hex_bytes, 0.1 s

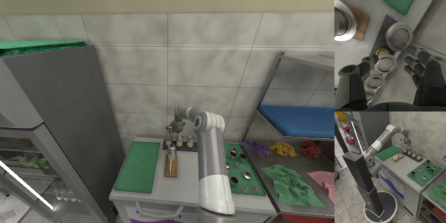R 72 756 804, -7 98 19, -34 -20 92, 72, tips 0 -44 176, 30 51 179, 0 51 179, -30 55 178. Base. Camera 901, 0 53 84, 100 0 0

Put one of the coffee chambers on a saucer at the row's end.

70F7597C98277FA8097818008008008007EC8008007E58008007E2800800800800
